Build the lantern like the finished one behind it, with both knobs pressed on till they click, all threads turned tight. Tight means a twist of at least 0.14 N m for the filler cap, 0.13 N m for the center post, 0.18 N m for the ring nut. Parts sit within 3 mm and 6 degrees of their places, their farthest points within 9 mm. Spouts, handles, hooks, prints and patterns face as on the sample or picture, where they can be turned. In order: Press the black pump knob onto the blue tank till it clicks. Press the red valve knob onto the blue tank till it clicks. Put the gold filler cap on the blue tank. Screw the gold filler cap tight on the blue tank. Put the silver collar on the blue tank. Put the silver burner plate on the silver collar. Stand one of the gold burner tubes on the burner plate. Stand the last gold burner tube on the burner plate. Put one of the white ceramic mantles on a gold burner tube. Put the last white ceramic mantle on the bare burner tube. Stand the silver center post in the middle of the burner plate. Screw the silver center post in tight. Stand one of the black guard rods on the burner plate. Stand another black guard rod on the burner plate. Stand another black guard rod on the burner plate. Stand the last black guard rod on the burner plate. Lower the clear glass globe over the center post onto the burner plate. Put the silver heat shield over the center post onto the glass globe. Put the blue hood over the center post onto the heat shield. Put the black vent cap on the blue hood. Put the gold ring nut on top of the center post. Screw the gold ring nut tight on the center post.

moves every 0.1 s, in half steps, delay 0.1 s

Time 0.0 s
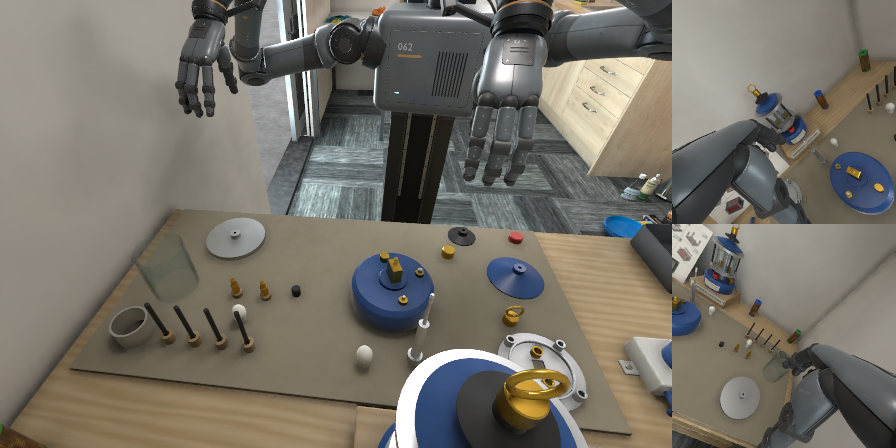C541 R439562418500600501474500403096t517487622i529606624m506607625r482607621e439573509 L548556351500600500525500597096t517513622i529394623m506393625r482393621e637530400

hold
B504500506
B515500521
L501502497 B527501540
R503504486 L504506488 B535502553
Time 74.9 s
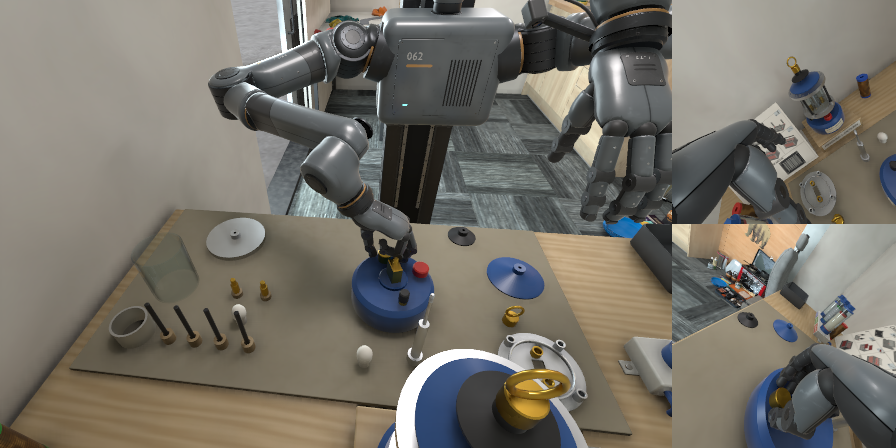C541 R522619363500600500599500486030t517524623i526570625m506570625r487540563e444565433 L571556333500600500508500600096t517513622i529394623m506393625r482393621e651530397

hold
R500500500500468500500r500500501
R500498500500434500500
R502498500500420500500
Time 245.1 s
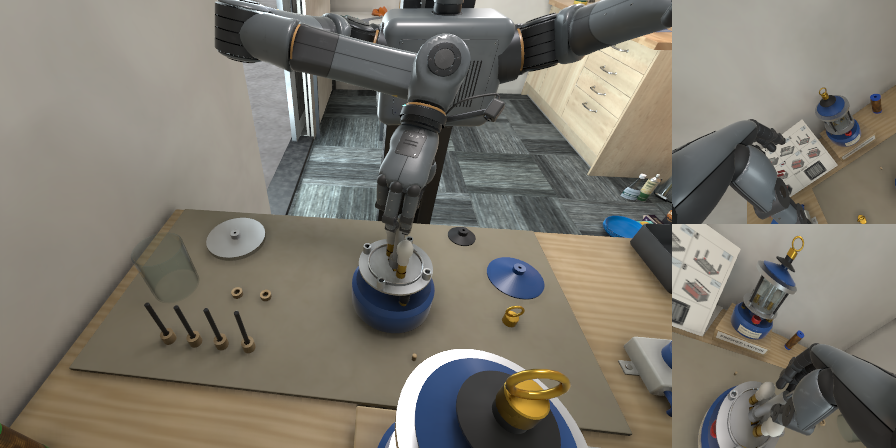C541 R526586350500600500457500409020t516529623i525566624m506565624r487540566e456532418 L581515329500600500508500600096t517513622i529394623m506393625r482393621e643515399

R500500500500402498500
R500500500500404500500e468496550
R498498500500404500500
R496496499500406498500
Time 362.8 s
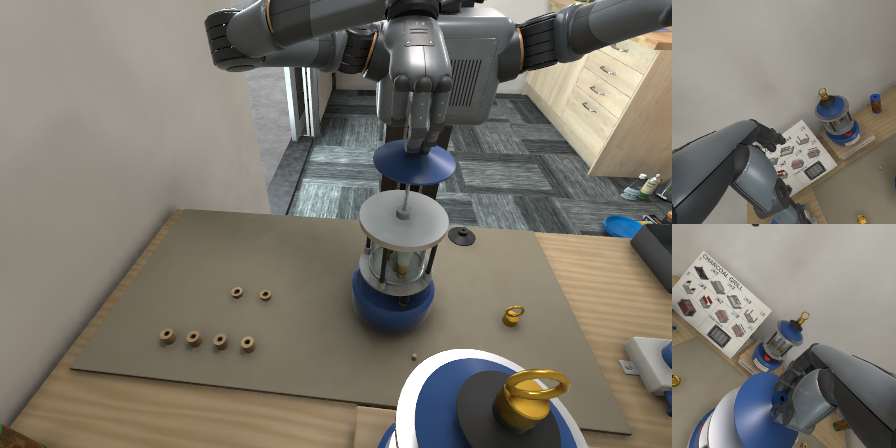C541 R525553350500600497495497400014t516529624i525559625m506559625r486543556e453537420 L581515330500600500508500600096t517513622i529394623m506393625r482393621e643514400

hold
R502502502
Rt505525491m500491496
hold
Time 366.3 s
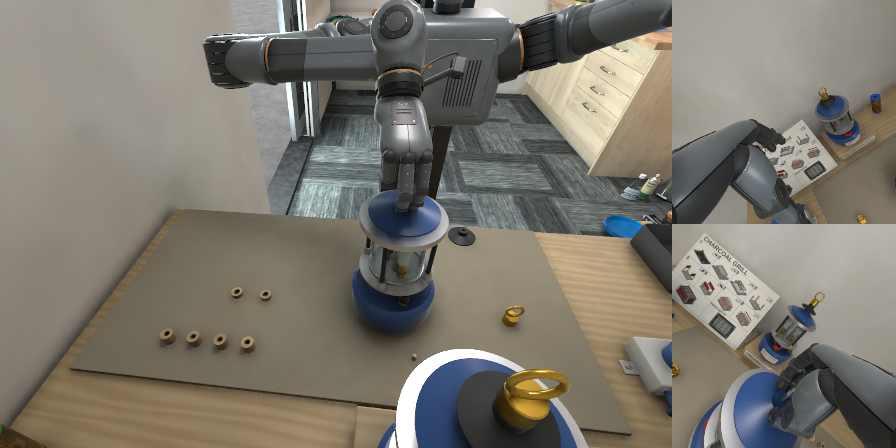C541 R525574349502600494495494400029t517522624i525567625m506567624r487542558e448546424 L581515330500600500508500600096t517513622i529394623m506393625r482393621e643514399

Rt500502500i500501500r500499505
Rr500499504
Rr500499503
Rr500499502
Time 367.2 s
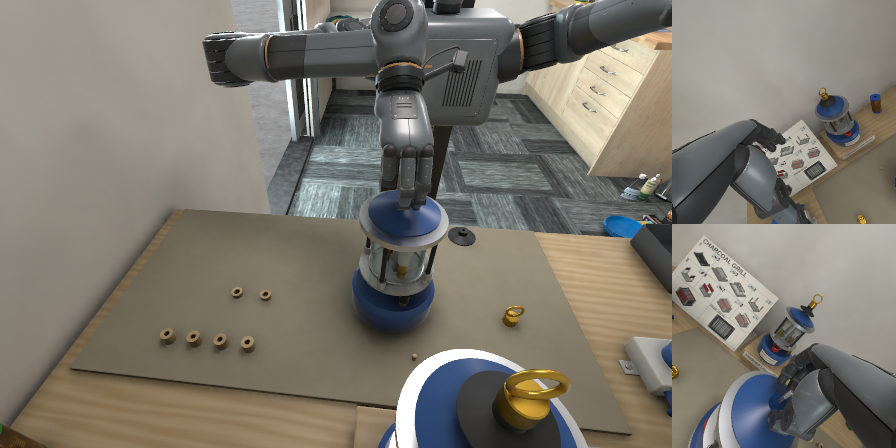C541 R525571349502600493495493400035t517521623i526572624m506573624r487540567e449546424 L581515329500600500508500600096t517513622i529394623m506393625r482393621e643514399

R510418510500502500500t499498500i500503500m500502500e516460488
R534456533500508502500
R559508554502514502500i500502500
R567546563502518500500t500499500
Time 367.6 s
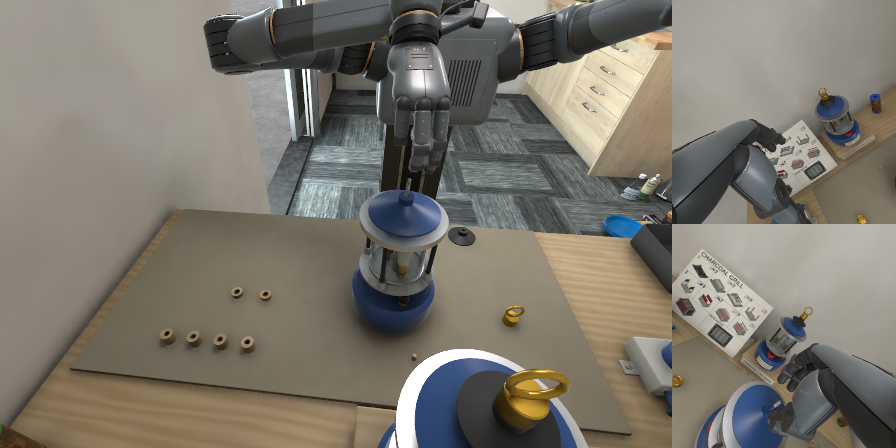C541 R530559354501600494491494401039t517519623i526575625m506574624r487540567e451539421 L581515330500600500508500600096t517513622i529394623m506393625r482393621e643514400

R565562561500518500500
R565568561500516502500
R566568563502516502500e554514451
R567566563502516500500e558486456
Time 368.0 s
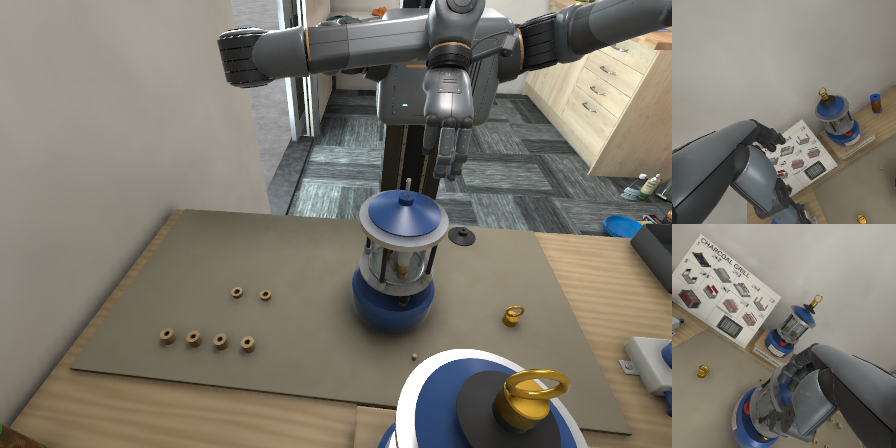C541 R545572368500600494478494403039t517519623i526575625m506575624r487540567e460542412 L581515330500600500508500600096t517513622i529394623m506393625r482393621e643514400

R565564561502516500500e565460463
R565566561502516502500e576450462
R565568561502516502500e591446465
R563570560502516500500e600446471
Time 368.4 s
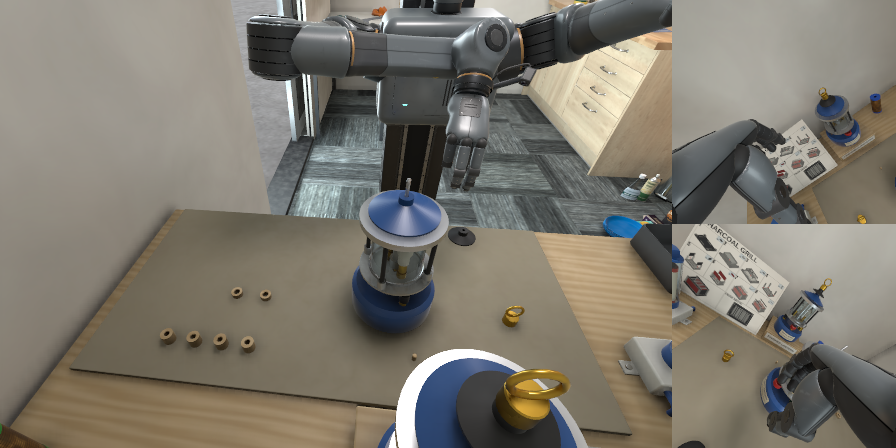C541 R559587381499600495467495406040t517519623i526575625m506575624r487540567e474536403 L581515330500600500508500600096t517513622i529394623m506393625r482393621e643514399

R560574556502516500500e603456477
R547576545502514500500e594488481
R537582535500510500500
R521584520
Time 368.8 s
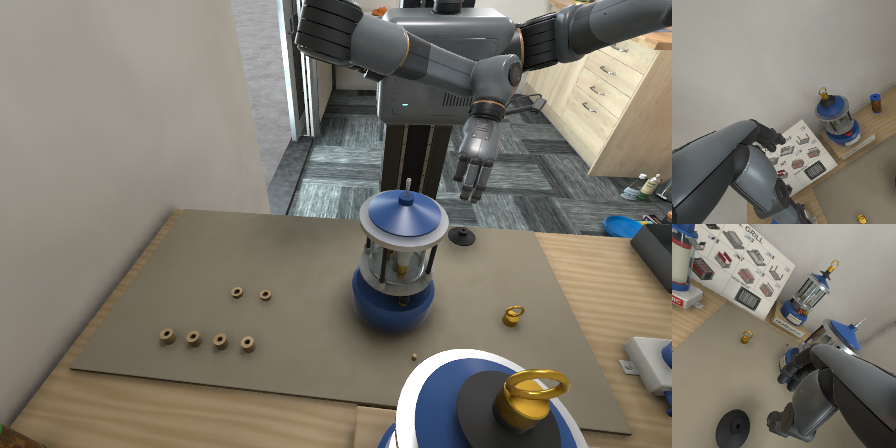C541 R571603392498600496457496410040t517519623i526575625m506575624r487540567e497528397 L581515330500600500508500600096t517513622i529394623m506393625r482393621e643514399

R510582510502502498500
R503566505
R500548502
R500526500
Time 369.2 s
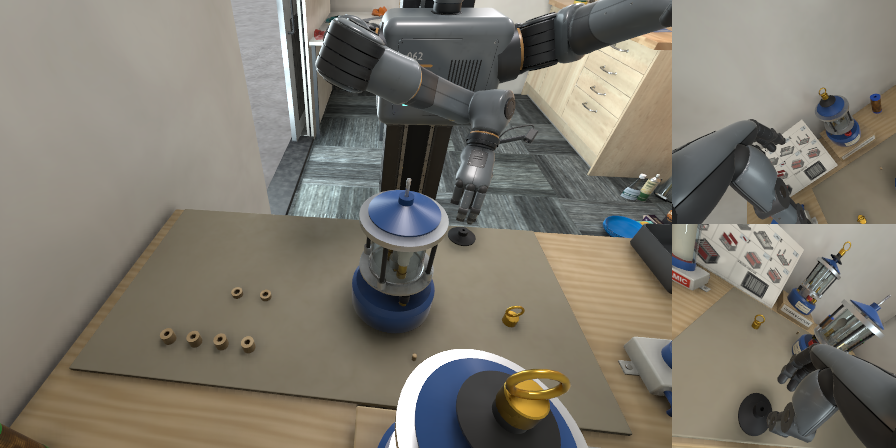C541 R573620395498600497455497411040t517519623i526575625m506575624r487540567e505537394 L581515329500600500508500600096t517513622i529394623m506393625r482393621e643514399

hold
hold
hold
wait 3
R502516502
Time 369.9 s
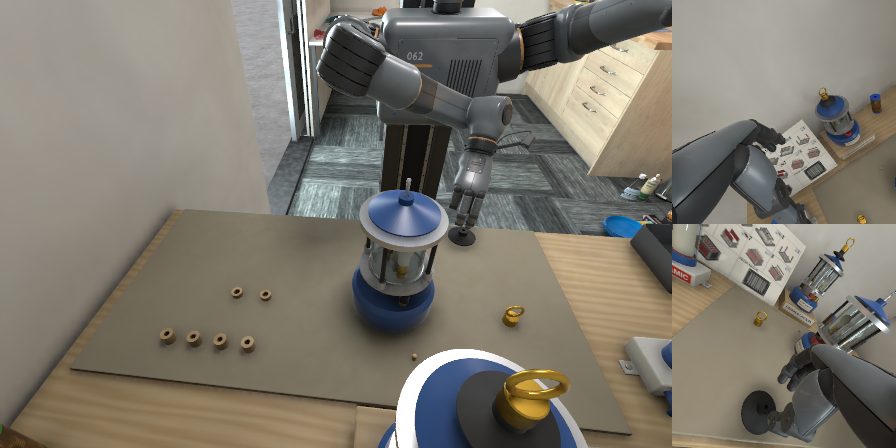C541 R573622395499600497455497411040t517519623i526575625m506575624r487540567e506539394 L581515330500600500508500600096t517513622i529394623m506393625r482393621e643514399

R502532502e518512500
R502540500
R502538500t500502500i500498500m500498500
R502534500t500505500
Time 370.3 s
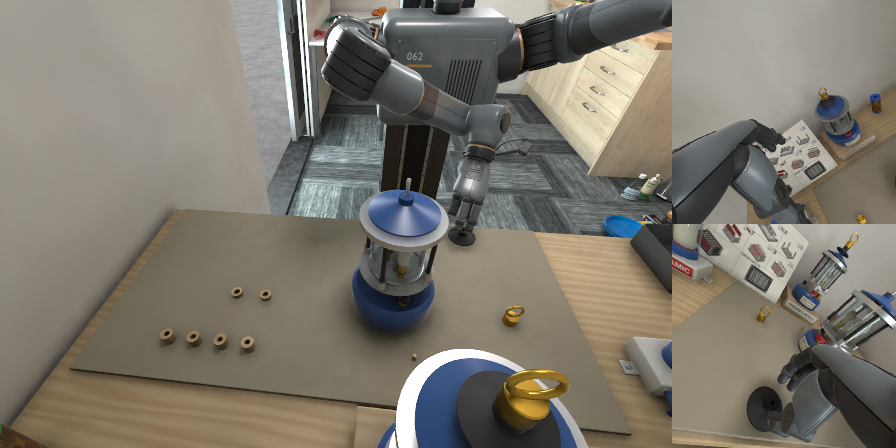C541 R574627395498600497455497411040t517519623i526575625m506575624r487540567e508542394 L581515330500600500508500600096t517513622i529394623m506393625r482393621e643514399

R500524500t500502500
R498514500t500506500i500497500m500497500
Rt500499500i500499500m500500501
hold
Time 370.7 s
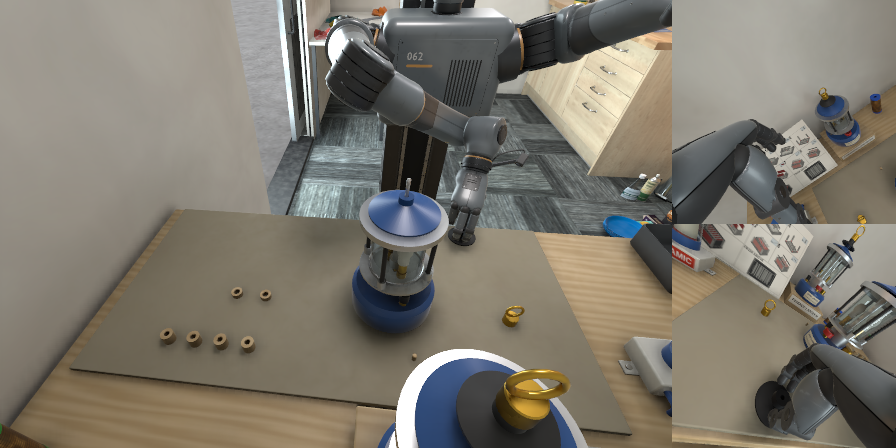C541 R574633395498600497455497411034t517523623i526573625m506572624r487540567e509545394 L581515330500600500508500600096t517513622i529394623m506393625r482393621e643514400

Rt500501500i500498500m500498500
Rt500504500i500496500m500494499
Ri500496500
Rt500504500i500496500m500495500
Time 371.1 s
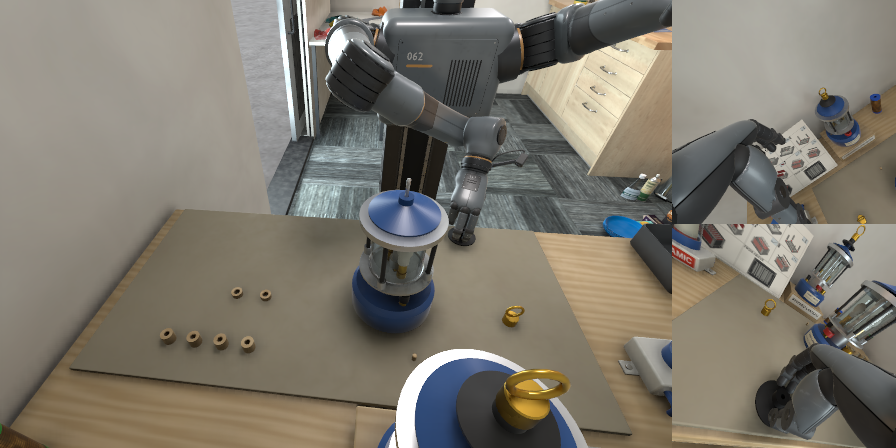C541 R574633395499600497455497411030t517524623i526570625m506570625r487540567e509545394 L581515330500600500508500600096t517513622i529394623m506393625r482393621e643514399

Rt500503500i500496500m500496500
Rt500503500i500496500m500496500
Rt500503500i500495500m500495500
Rt500504500i500495500m500496500
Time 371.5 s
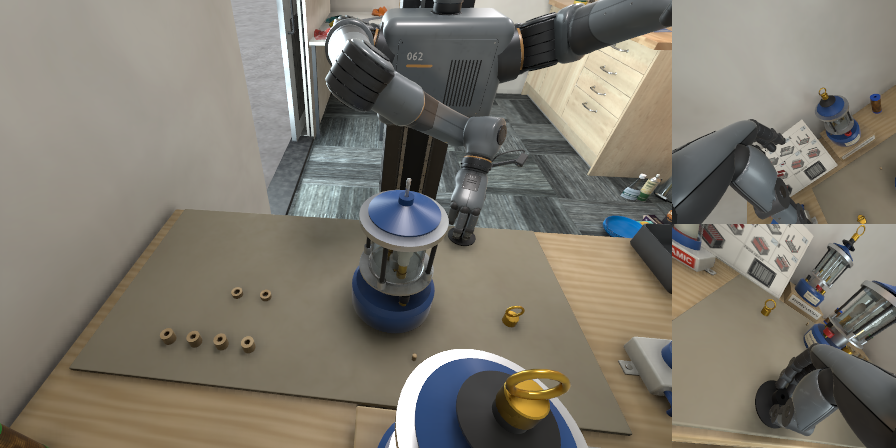C541 R574633395499600497455497411020t517528623i525565625m506564624r487540567e509545394 L581515330500600500508500600096t517513622i529394623m506393625r482393621e643514399

R500500500t500499500i500495500m500495500
Ri500500499m500495500
Ri500501500m500495500
Rm500495500
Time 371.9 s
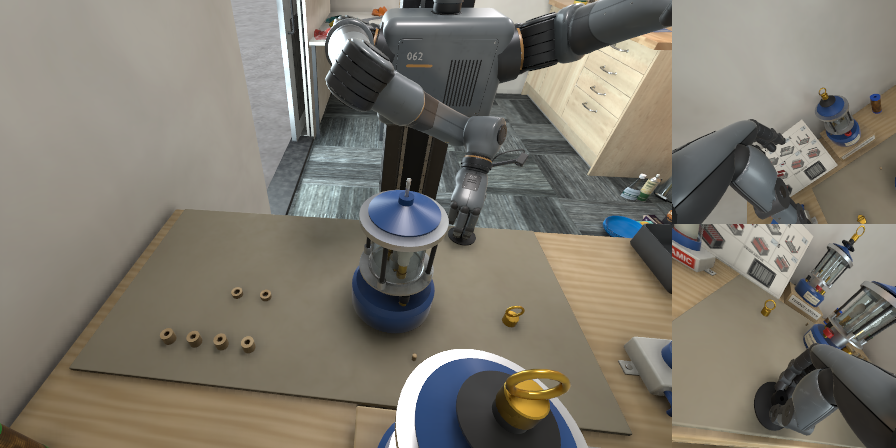C541 R574633395498600497455497411018t517526624i525561625m506560625r487540567e509545394 L581515330500600500508500600096t517513622i529394623m506393625r482393621e643514399

Rm500494500
Rm500493499
Rm500493499
Rt501511498i500495499m500494497r500500499
Rt502520495i499491497m500490494r500500497
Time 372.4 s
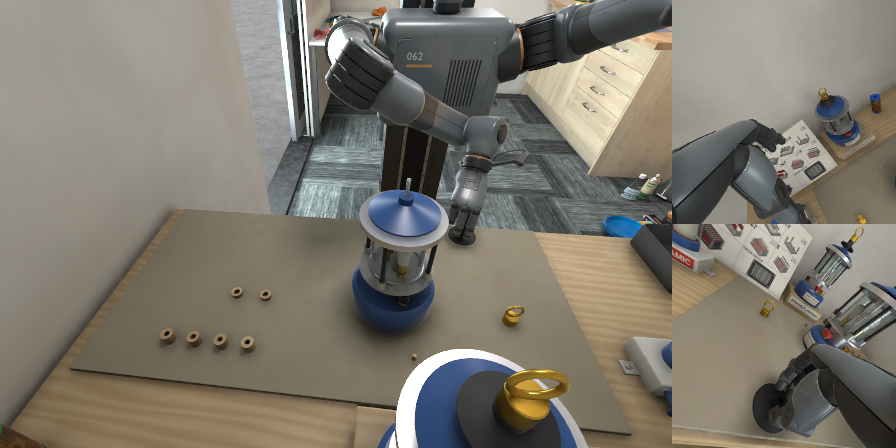C541 R574632394498600496455496411019t517525624i525563625m506557626r487540567e509545394 L581515330500600500508500600096t517513622i529394623m506393625r482393621e643514399

Rt503527492i499488496m500488493
Rt502525492r500500497
Rt502525492m500489495r500500497
Rt502524492i499490497r500500497
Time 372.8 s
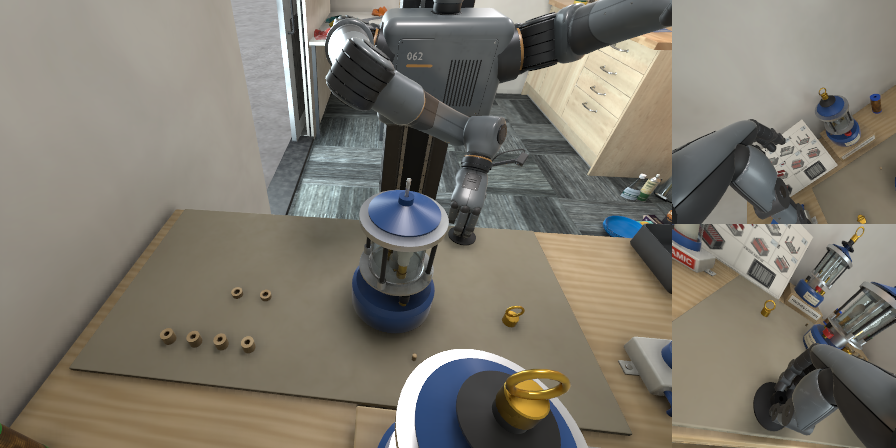C541 R574632395498600497455496411013t517528624i525559624m506555624r487540563e509545394 L581515330500600500508500600096t517513622i529394623m506393625r482393621e643514400

Rr500500497
hold
Ri499490496r500501497
hold
hold
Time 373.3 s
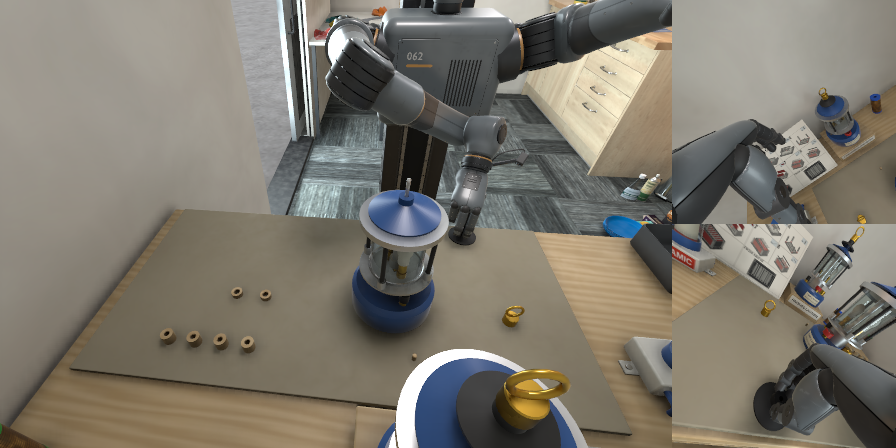C541 R574632395498600497455496411013t517528624i525560624m506555624r487540559e509545394 L581515330500600500508500600096t517513622i529394623m506393625r482393621e643514400

R500484500r500501499
R500460500
R500434500t501517495i499493498m500492497r500501499
R500416502r500501499e481454506
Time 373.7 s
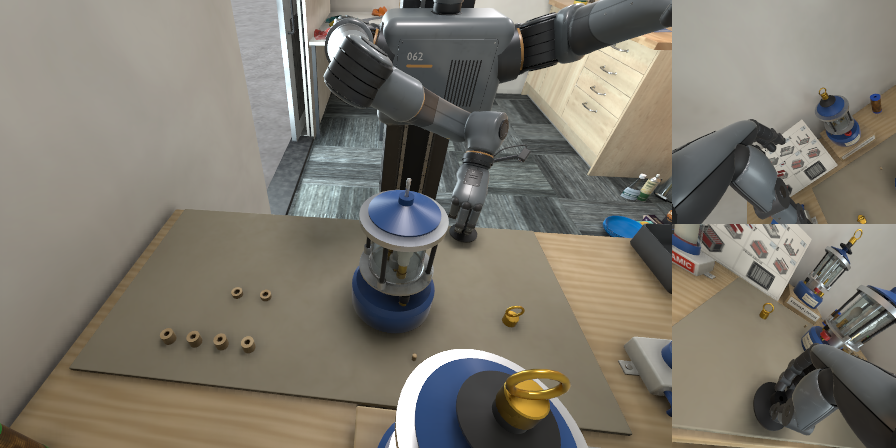C541 R574628394498600497455497411013t517529624i525560624m506556624r487542557e508543394 L581515329500600500508500600096t517513622i529394623m506393625r482393621e643514400

R500404500r500501499e479450509
R498400498t501519494i499491497m500491496e478444513
R490400492t502521493i499490496m500489495e472422523
R480402482500498502500t502523492i499488496m500488494e461422529
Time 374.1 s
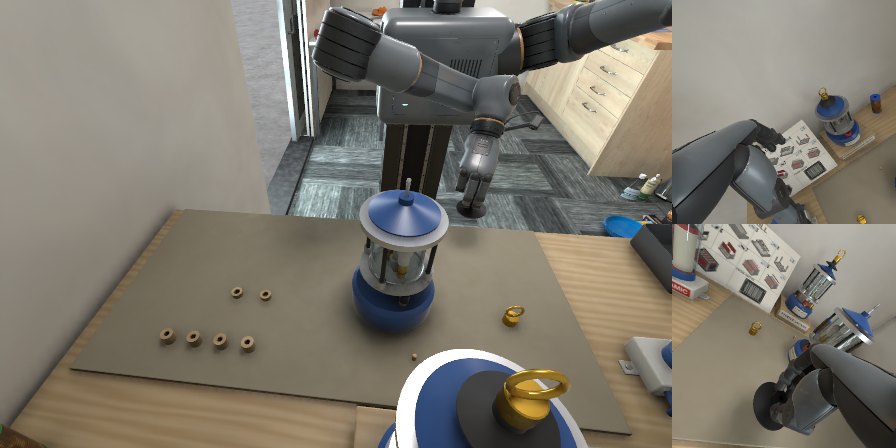C541 R574608394499600497455497411013t517529623i525560625m506556625r486543556e503532395 L581515330500600500508500600096t517513622i529394623m506393625r482393621e643514400

R466412469500496502500e439444530
R454422459500494500500i499489496
R443432449500494500500
R438438444500492500500
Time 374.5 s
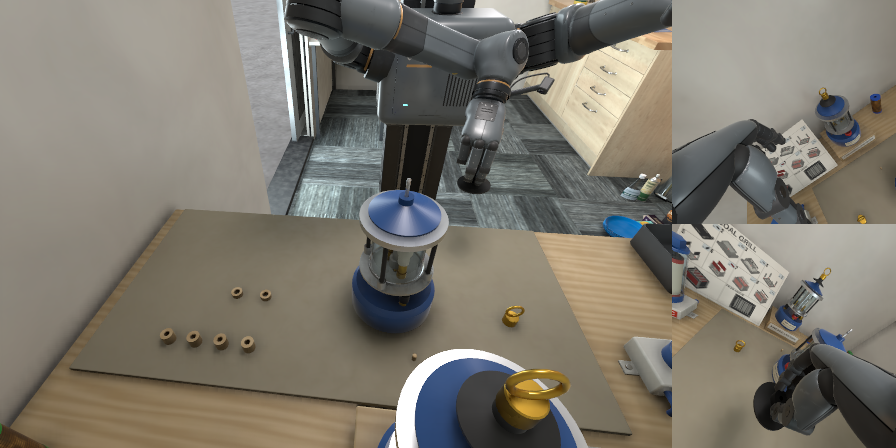C541 R567589388498600497458496409013t517529623i525560624m506556625r486543556e490519402 L581515330500600500508500600096t517513622i529394623m506393625r482393621e643514400

R438442442500492500500
R438442442500492500500
R438442444500494500500
R438442444500494500500e445492545
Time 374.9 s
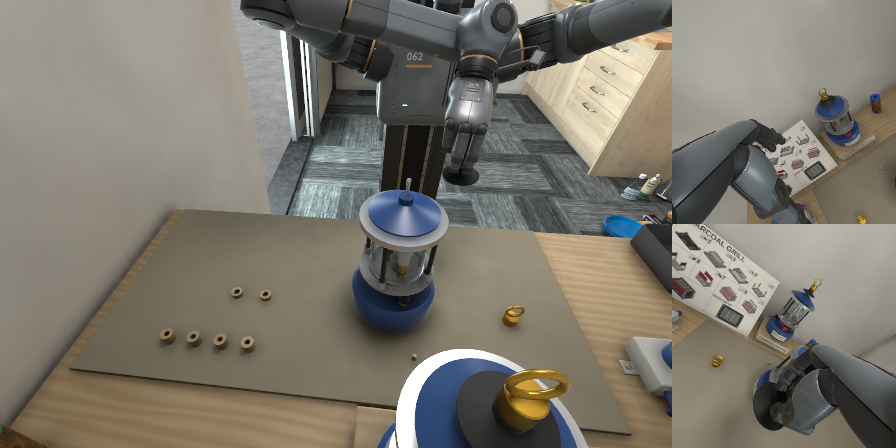C541 R553576375499600497464497407013t517529623i525560624m506556625r486543556e472517411 L581515329500600500508500600096t517513622i529394623m506393625r482393621e643514399

R438442442498492500500e452502540
R438440442498492500500
R438444442500492502500
R438444444500492500500
